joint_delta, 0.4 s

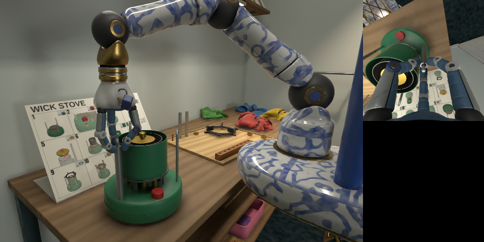R joints -21 45 53 82 -37 71 38, 375 424 205, 0 0 -100, 77 64 0, 14, tips 0 -15 146, 14 8 146, -13 8 147. Torso joints 574. Base. Camera -51 717 394, 60 -76 -25, -78 -63 1

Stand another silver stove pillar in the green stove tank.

R518466514480528543473515t500492500i506503500m493504499
